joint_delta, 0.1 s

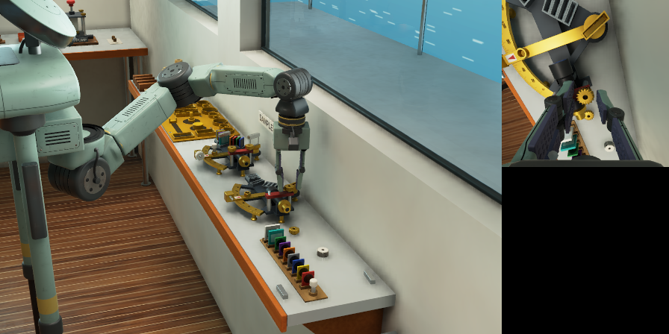R joints -29 114 80 92 65 98 47, 696 -183 97, 0 1 -100, 92 -40 0, 31. Torso joints 585. Base. Camera -28 -1547 776, 38 84 -38, 91 -41 1

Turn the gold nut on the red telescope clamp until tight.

R499506507500493493209500 T501
